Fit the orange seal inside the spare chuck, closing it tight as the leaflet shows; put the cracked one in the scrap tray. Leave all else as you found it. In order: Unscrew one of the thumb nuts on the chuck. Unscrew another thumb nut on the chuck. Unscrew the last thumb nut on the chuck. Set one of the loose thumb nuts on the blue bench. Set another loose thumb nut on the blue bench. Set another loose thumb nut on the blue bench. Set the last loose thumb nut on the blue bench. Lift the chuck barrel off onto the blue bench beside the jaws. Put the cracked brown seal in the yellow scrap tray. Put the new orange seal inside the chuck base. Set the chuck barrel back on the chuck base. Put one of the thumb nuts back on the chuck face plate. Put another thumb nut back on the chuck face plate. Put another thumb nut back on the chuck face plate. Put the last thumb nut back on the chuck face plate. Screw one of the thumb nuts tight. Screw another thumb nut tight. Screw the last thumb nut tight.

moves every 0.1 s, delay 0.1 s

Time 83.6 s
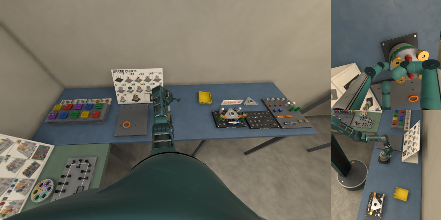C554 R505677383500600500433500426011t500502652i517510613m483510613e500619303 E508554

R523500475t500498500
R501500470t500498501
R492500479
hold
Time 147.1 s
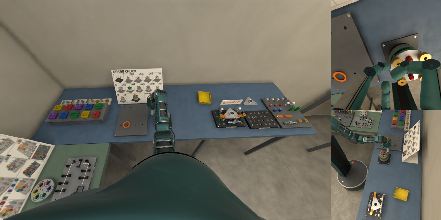C554 R483677377500600500574500433011t500502651i517510613m483510613e501624300 E508554

R529501500
R515501485
R498500482
R490500487
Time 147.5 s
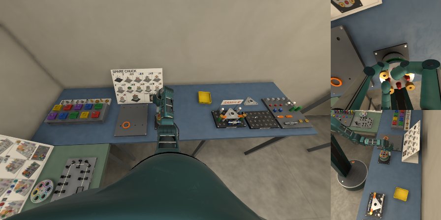C554 R492678379500600500574500433010t500500652i517510613m483510613e505622300 E508554

R486502491
R485503488
R487502484t500506497
R484500486
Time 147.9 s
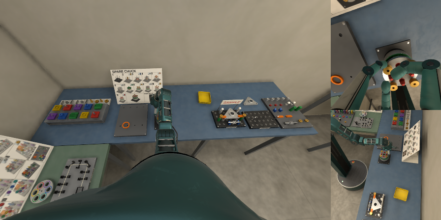C555 R488677375500600501574501433013t500495655i517510613m483510613e503625296 E508554

R482499494t500508496
R495498517
R512499534t500499500
R525500523t500498501
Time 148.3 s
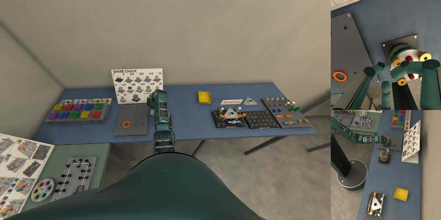C554 R483677377500600500574500433011t500502651i517510613m483510613e501624300 E508554

R528501500
R515501485
R499500482
R490500487
